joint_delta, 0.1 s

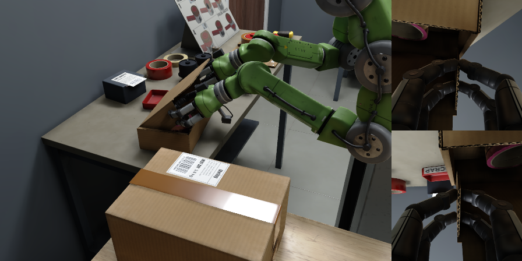R joints -30 -33 18 124 128 70 111, 465 -109 133, 85 -5 -52, 9 100 5, 0, tips 19 -3 144, 18 9 144, -18 7 143, -18 -5 142. L joints -25 -34 20 124 138 65 103, 473 112 129, 85 -2 -53, -1 100 -5, 0, tips 18 8 143, 18 -4 142, -18 -6 143, -18 6 143. Torso joints 783. Base. Camera 195 967 665, 21 -81 -55, -97 -22 -5

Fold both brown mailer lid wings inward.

R494498488496492475527500t500527479i500461471m500465475r500532476 L497494486500494459525500t500483491i500525485m500527483r500473483 B500500500
